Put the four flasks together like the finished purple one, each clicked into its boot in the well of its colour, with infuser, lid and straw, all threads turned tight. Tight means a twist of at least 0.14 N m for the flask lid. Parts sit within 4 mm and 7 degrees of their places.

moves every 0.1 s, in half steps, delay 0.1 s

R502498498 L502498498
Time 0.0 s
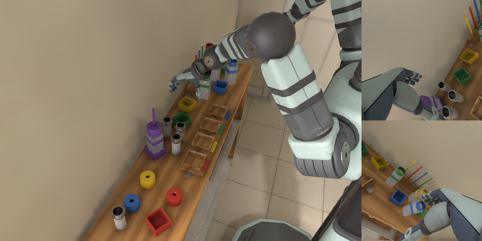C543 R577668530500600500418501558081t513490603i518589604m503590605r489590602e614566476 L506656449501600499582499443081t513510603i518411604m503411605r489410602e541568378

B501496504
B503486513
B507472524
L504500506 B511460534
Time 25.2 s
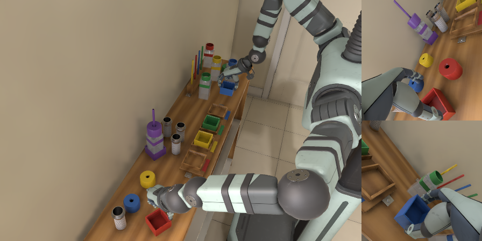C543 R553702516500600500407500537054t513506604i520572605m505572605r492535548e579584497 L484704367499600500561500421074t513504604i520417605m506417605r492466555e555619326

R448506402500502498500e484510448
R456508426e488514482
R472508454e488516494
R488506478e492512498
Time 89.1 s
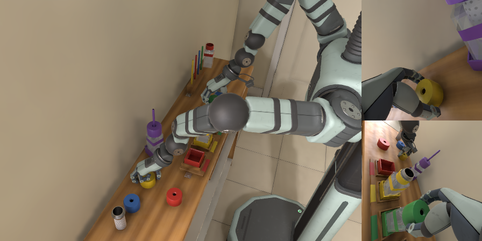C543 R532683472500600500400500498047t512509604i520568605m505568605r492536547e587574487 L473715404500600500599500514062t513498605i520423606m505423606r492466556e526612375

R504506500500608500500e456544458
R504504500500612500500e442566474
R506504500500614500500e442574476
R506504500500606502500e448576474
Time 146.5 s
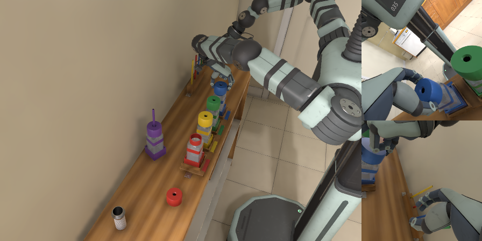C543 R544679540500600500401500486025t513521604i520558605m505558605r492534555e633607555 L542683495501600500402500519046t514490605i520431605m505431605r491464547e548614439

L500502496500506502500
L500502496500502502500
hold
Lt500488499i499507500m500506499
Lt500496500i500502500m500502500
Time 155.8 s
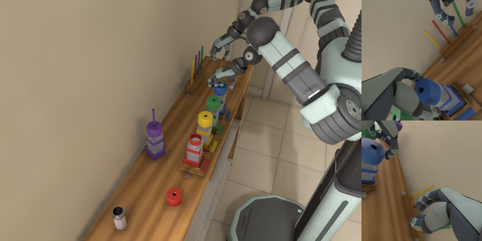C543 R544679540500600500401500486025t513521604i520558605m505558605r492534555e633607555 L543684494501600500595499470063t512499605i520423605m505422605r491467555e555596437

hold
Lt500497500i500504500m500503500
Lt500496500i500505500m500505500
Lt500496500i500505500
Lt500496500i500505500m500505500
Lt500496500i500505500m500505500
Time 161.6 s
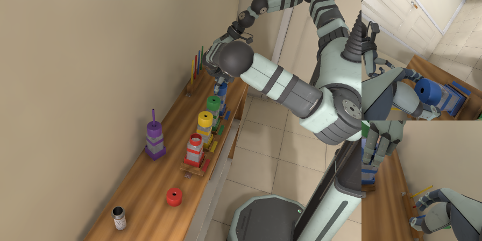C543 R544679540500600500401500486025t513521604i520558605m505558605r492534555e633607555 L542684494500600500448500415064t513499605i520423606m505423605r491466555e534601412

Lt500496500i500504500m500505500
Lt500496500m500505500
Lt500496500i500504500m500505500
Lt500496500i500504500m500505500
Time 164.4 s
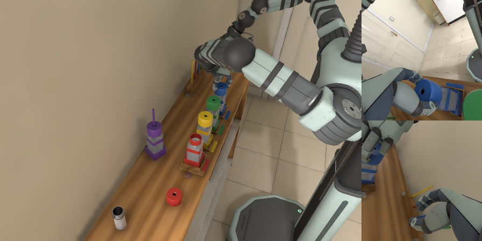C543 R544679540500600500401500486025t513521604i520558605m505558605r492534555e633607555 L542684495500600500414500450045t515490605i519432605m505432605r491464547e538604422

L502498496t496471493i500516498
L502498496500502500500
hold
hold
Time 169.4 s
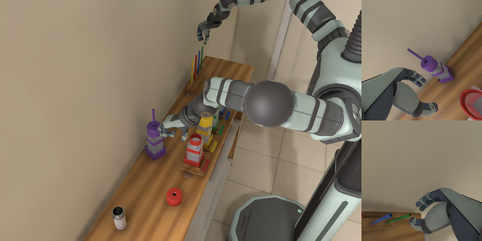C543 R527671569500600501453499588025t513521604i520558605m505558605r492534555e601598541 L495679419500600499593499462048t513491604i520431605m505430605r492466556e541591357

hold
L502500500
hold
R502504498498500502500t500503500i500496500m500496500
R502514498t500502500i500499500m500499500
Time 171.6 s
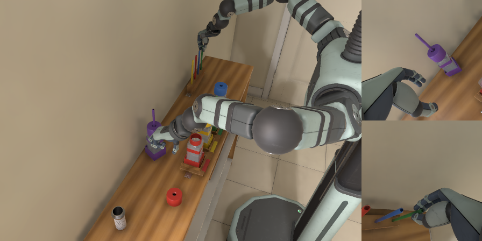C543 R527681568500600500452500588003t513531605i520546606m505546606r491534556e599602543 L484682403501600500589499453048t513491604i520431605m505430605r492466556e545601342

Rt500503499i500498499m500498499 L436518408500520502500
Rt500505498i499498498m500499498r500500498 L434516408498520502500
L434514408498518500500
Rt501505498i500501499r500500497 L436514408500516500500
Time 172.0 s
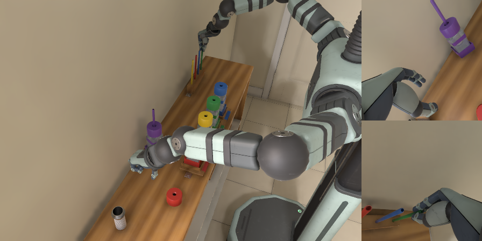C543 R527681568500600500452500588000t512531605i519543606m505545605r491534554e599603543 L470686383501600500581500441048t513491604i520431605m505430605r492466556e545607338

Ri500501499 L436514410500514502500
L440514414498512502500
Ri500501499r500501498 L456512434498510502500
L472510456
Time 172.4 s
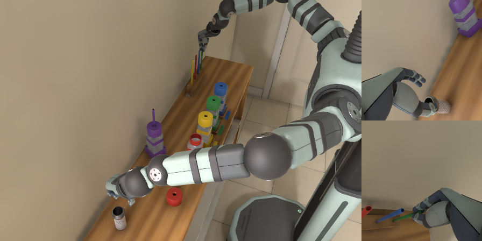C543 R527681568500600500452500588001t512531605i519543606m505545605r491534552e599603543 L457690366500600500575500434048t513491604i520431605m505430605r492466556e540613343

L486504478500502500500
hold
hold
hold
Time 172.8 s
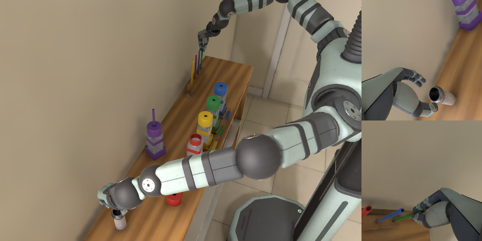C543 R527681568500600500452500588001t512531605i519543606m505545605r491535551e599602543 L455690363500600500574500433048t513491604i520431605m505430605r492466556e538615344

hold
Rt503506498i500501499
R502490500 L504498502
R504472502 L504498504500498502500
R504456502
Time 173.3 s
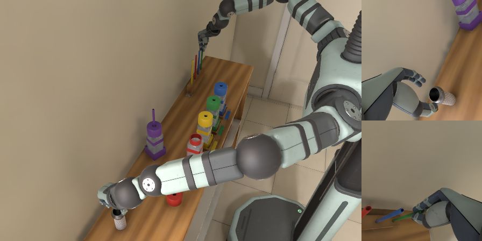C543 R527680568500600500452500588000t513531604i519543606m505545605r491535551e600601542 L455691363500600500574500433048t513491604i520431605m505430605r492466556e538615344

R506452500
R506454492500498500500
R508460476500494500500
R512458450502490500500
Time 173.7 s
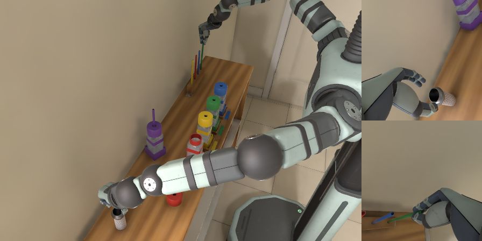C543 R527670567500600500451500587000t513531604i519543606m505545605r491535551e602596541 L455691363500600500575500434048t513491604i520431605m505430605r492466556e538615344

R518450422502482502500
R520444402502476502500e524466492
R519446396502472500500e520470490
R515450394500468500500 L504498500
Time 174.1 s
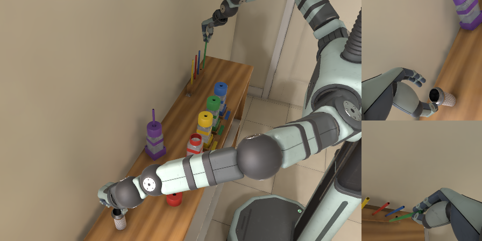C543 R530659550499600501439498579000t513531604i519543606m505545605r491535551e608589540 L455690363500600500575500434048t513491604i520431605m505430605r492466556e538615344

R511452392500464500500
R505456392502462502500
R501460388502458502500
R495464386500454502500
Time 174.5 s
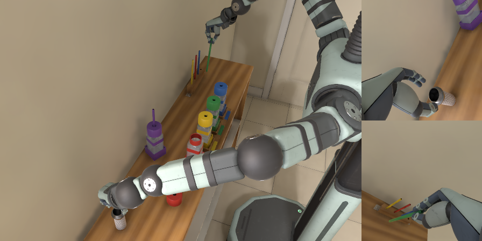C543 R531649525497600502420497559000t513531604i519543606m505545605r491535551e610581535 L455691363500600500575500434048t513491604i520431605m505430605r492466556e538615344

R487466388500454502500
R485464388500458502500e478484470
R487462390500468502500e474482464
R493460392498476502500
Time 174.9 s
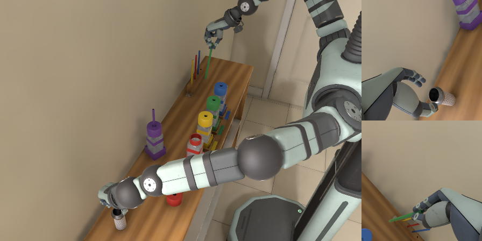C543 R528641501495600501405495531000t513531604i519543606m505545605r491535551e607577528 L455691363500600500575500434048t513491604i520431605m505430605r492466556e538615344

R501456394498484502500
R508464410500492500500
R510476438500496500500
R508488464
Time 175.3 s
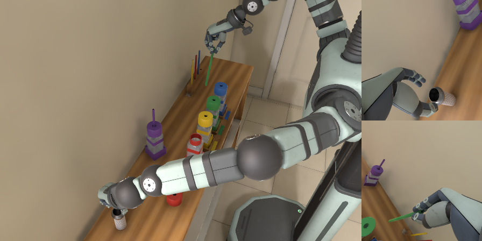C543 R528633479494600500402495521000t513531604i519543606m505545605r491535551e604571516 L455691363500600500575500434048t513491604i520431605m505430605r492466556e538615344

hold
hold
hold
hold
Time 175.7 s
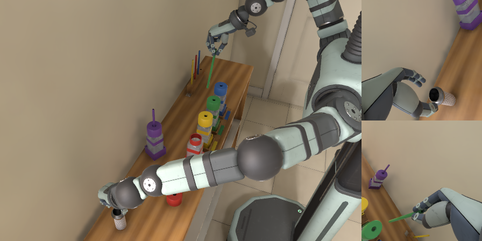C543 R528633477494600500402494521001t513531604i520543606m505545605r491535551e603570515 L455691363500600500575500434048t513491604i520431605m505430605r492466556e538614344

hold
hold
L504496500
hold
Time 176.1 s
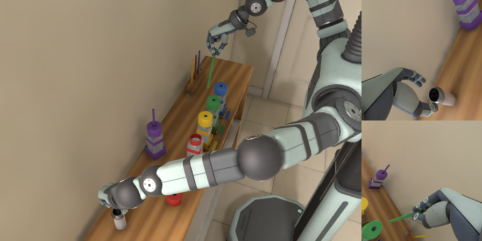C543 R528633477494600500402494521001t513531604i520544606m505545605r491535551e603570515 L455691363500600500575500434048t513491604i520431605m505430605r492466556e538614344

hold
hold
hold
R510514490498500496500 L506508502t500499500
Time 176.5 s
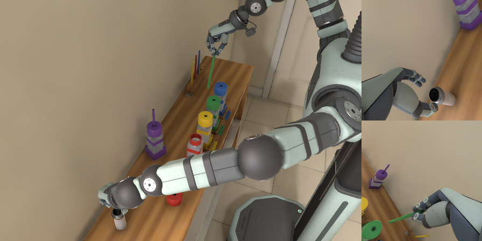C543 R528633477494600500402494521001t513531604i520544606m505545605r491535551e603570515 L455690363500600500575500434048t513491604i520431605m505430605r492466556e538614344

R518530482496500492500t501505499i500499499m499500500 L508518502500502500500t500495500i500502500m500502500r500500499
R518534480496500490500 L506524502t500498500i500501500m500501500
R516528484496500492500 L504524502t500498500i500501500
R510520492 L502516502t500496500i500502500m500502500r500500499
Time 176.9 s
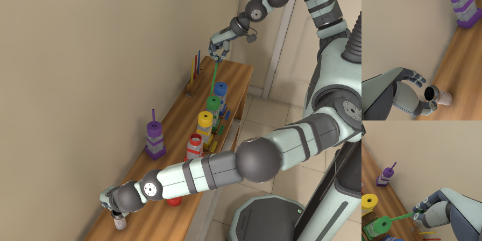C543 R531639472501600497402501521000t512531605i520543606m504545605r491535551e601571514 L455696363500600500574500433044t513488604i520432605m505431605r492466555e538617344

R506512500 L504508502t500499500i500501500m501500500r500500501
R504508502 L504502502t500501500m500501500r500500501
R504508502
R504508502 Lm500501500
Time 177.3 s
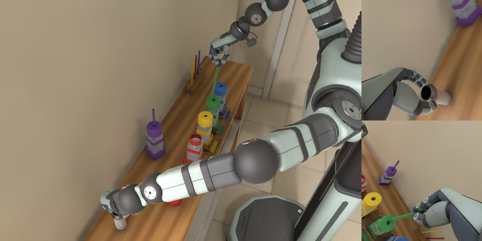C543 R531642472501600497402502521000t512531605i520543606m504545605r491535551e600572514 L455697363500600500574500433042t513488604i520433605m505432605r492466556e537618344

R502510502
R502512502
R504514502
R504512502
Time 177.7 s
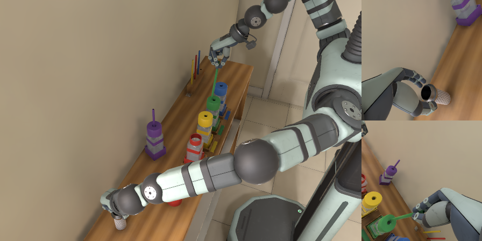C543 R531644472501600497402501521000t513532604i519541605m504546605r491535551e599573515 L455697363500600500574500433043t513488604i520433605m505433605r492466556e537618345

Rt500505498i501504500m501499500
hold
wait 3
Rt498504499i501504500 L502498504
hold
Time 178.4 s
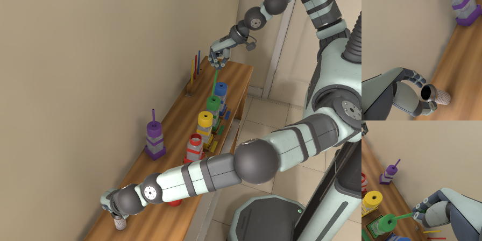C543 R531644472501600497402501521000t514533604i519541605m505547606r491535551e599573514 L455697363500600500574500433043t513488604i520433605m505433605r492466556e537618345

hold
hold
R498478506e500502504
R492454514
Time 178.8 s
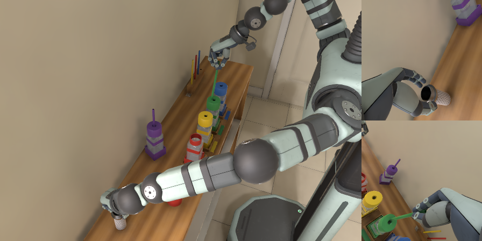C543 R531643473501600497402501521000t513533604i519541605m505547606r491535551e599573515 L455697363500600500574500433043t513488604i520433605m505433605r492466556e537618345

R488450522
R488460522
R492476516
hold
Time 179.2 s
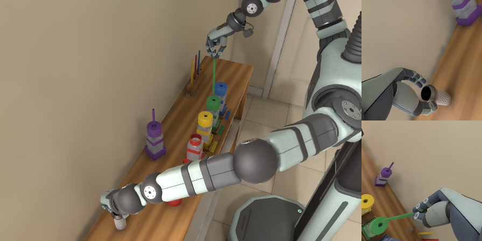C543 R528635477501600497402502521000t513533604i519541605m505548606r491535551e602572516 L455697363500600500574500433043t513488604i520433605m505433605r492466556e537618345

hold
hold
hold
Rt499503499i501504500m500496498
hold
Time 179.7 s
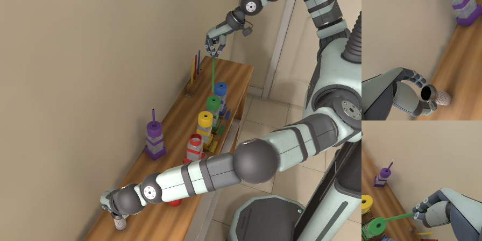C543 R528634477501600497402502521000t513533604i519541605m505548606r491535551e602572516 L455697363500600500574500433043t513488604i520433605m505433605r492466556e537618345

R504498504
hold
R504500502
hold
hold
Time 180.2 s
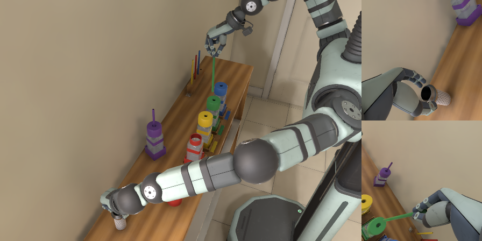C543 R528635477501600497402502521000t513533604i519541605m506547606r491535551e602572516 L455697363500600500574500433043t513488604i520433605m505433605r492466556e537618345

R512512488510500502500
R522524476518500504500
R524526472520500506500
R520524476518500506500
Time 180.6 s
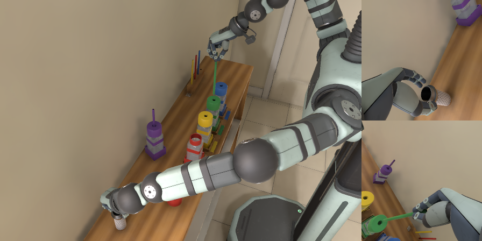C543 R531639473498600507402497521000t513533604i519541605m506547606r491535551e600570509 L455697363500600500574500433043t513488604i520433605m505433605r492466556e537618345

R514522488
R506518500
R502512506
hold
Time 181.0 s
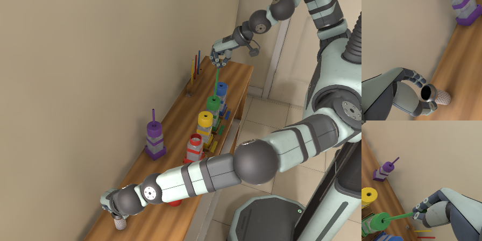C543 R532643472497599511402495520000t513533604i519541605m506547606r491535551e598570506 L455697363500600500574500433043t513488604i520433605m505433605r492466556e537618345

R504498500
hold
hold
hold
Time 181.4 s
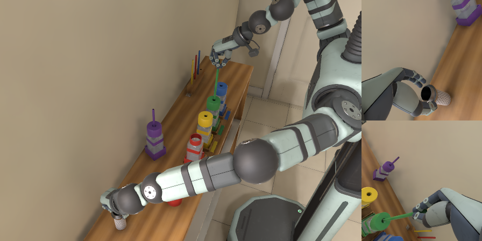C543 R532642471497599511402495520000t513533604i519541605m506547606r491535551e598569506 L455697363500600500574500433043t513488604i520433605m505433605r492466556e537618345

R502502504
R502504504
R504506502
R504508502
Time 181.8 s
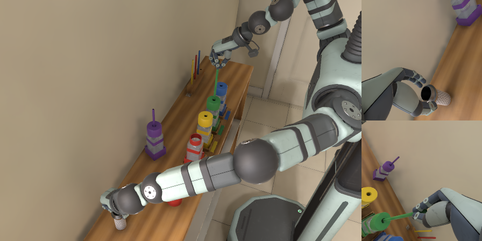C543 R532643472497599511402495520000t513533604i519541605m506547606r491535551e598570506 L455697363500600500574500433043t513488604i520433605m505433605r492466556e537618345

R504512502
R504514502
hold
R502502500
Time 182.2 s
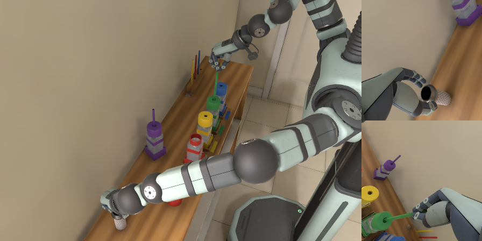C543 R532646472497599511402495520000t513533604i519541605m506547606r491535551e597571506 L455697363500600500574500433043t513488604i520433605m505433605r492466556e537618345

hold
hold
R504518502
R504542502
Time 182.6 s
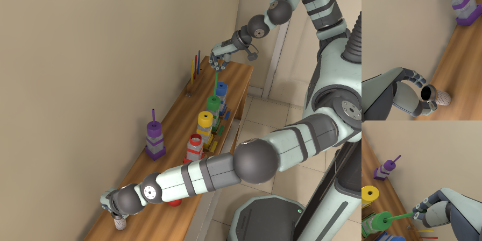C543 R532647472497599511402495520000t513533604i519541605m506547606r491535551e596571506 L455697363500600500574500433043t513488604i520433605m505433605r492466556e537618345

R504558502
R504562502e462530496
R502560502e462532496
R504554500e466528494
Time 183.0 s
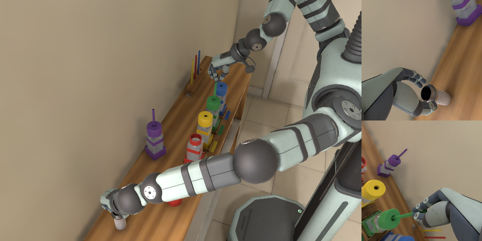C543 R532661472497599512402495520000t513533604i519541605m506547606r491535551e589576505 L455697363500600500574500433043t513488604i520433605m505433605r492466556e537618345

R504538500
R504524500
R504512502
hold
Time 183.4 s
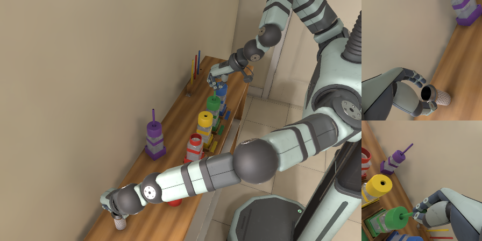C543 R532667472497599512402495520000t513533604i519541605m506547606r491535551e585579504 L455697363500600500574500433043t513488604i520433605m505433605r492466556e537618345

L504496502
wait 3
R502498502
hold
R502498502t500502499i501504500m499495497
hold
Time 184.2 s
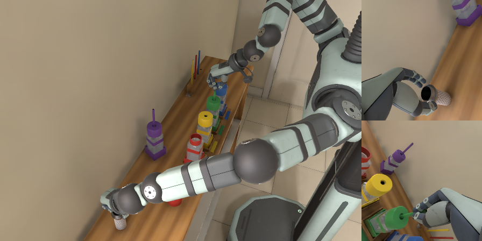C543 R532667472497599512402495520000t513533604i519541605m505547606r491535551e586579504 L455697363500600500574500433043t513488604i520433605m505433605r492466556e537618345

hold
hold
R506498498
R508496498
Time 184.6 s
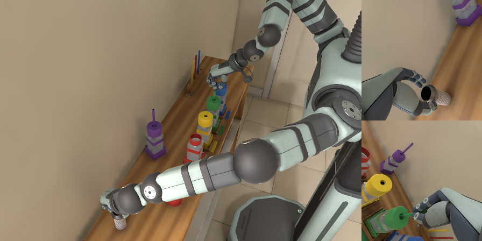C543 R532667472497599511402495521000t513532604i519541605m505546605r491535551e586579504 L455697363500600500574500433043t513488604i520433605m505433605r492466556e537618345

R510498498
R510500498
hold
hold
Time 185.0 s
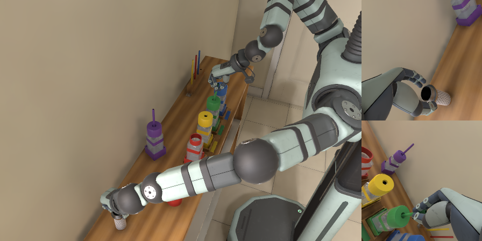C543 R533667471497599511402495521000t513532604i519541605m505546605r491535551e586579504 L455697363500600500574500433043t513488604i520433605m505433605r492466556e537618345

hold
R502498502
R500498504
R498500504
R498502504
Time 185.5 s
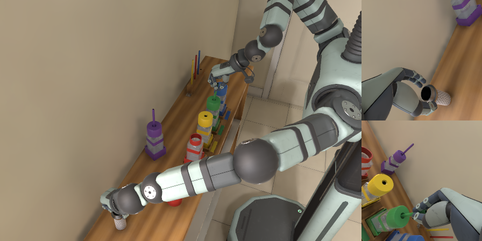C543 R533667471497599512402495520000t513532604i520541605m505546605r491535551e586579504 L455697363500600500574500433043t513488604i520433605m505433605r492466556e537618345

R500502504
hold
hold
hold
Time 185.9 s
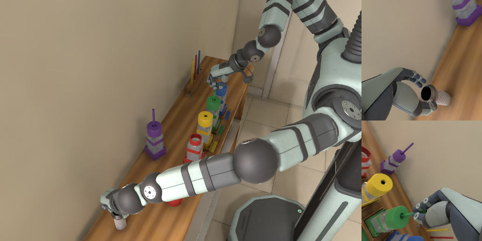C543 R532667472497599512402495520000t513532604i520542605m505546605r491535551e585579504 L455697363500600500574500433043t513488604i520433605m505433605r492466556e537618345

Rt499502500i500502501m500498500 Lt500497500i500504500m500503500
R502500500t500501500i500500501m500499500 Lt500495500i500505500m500505500
R502502500t500499500m500501500 Li500505500
Ri500501500 Lt500496500i500505500m500505500
R504502502t500499499m500501499 Lt500496500i500506500m500505500
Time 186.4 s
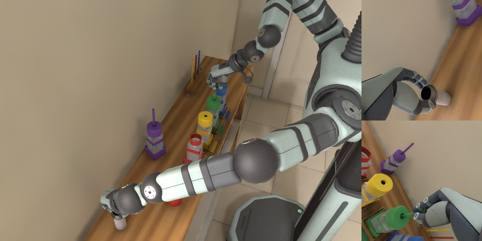C543 R532668472497599512402495521001t513531604i519541605m505547606r491535551e585580504 L455697363500600500574500433034t513484604i520438606m505437605r492466556e537618345

R504502502t500498500i500503501m500501500 Li500506500m500505500
Rt500495500i501510502m500505500 Lt500496500i500506500m500505500
Rt500491500i501515500m500510500r500499502 Lt500501500i500502500m500501500
R504482500t500490500i500517499m500510500r500499503 Lt500495499i500502499m500501499r500500499
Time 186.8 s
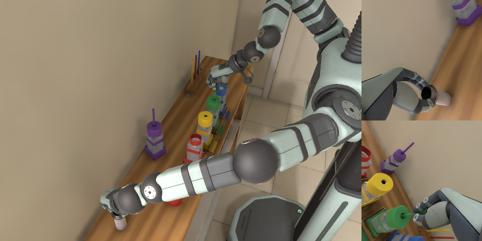C543 R532668472497599512402495521008t513528604i519546607m505551605r491535551e585580504 L455697363500600500574500433027t513483605i520443606m505442606r492466556e537618345

R504464500t500494500i500512499m500505500r500499504 Lt501489498i499504499m500503499r500500497
R502456502t500498500i500505499 Lt501485497i499505498m500505498
R504458506500502500500 Lt501487497i499506498
R504466520500508500500 Lt501487497i499508498m500507498r500500498
